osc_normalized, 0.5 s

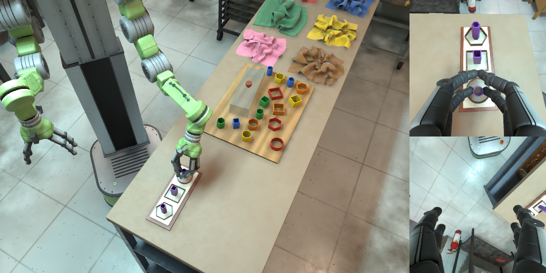R 469 -210 274, 11 0 -99, 15 99 1, 126, tips 18 -74 147, 18 74 147, -18 74 147, -18 -74 147. L 595 192 75, 34 -43 -84, -78 -62 0, 0, tips 18 6 146, 18 -7 146, -18 -15 146, -18 17 146. Base. Camera 1242 59 1237, -54 19 -82, 36 93 -2

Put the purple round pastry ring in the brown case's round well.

[0.000, 0.000, 0.000, 0.000, 0.000, 0.000, -1.00, 0.000, 0.000, 0.000, 0.000, 0.000, 0.000, 0.000, 0.000, 0.000, 0.000, 0.000, 0.000, -0.001, 0.002, -0.054, 0.000, 0.000, 0.000, 0.96, 0.000, 0.046, 0.008, 0.000, -0.051, 0.009, 0.000, -0.033, 0.008, 0.000, 0.024, 0.008, 0.000, 0.000, 0.000]
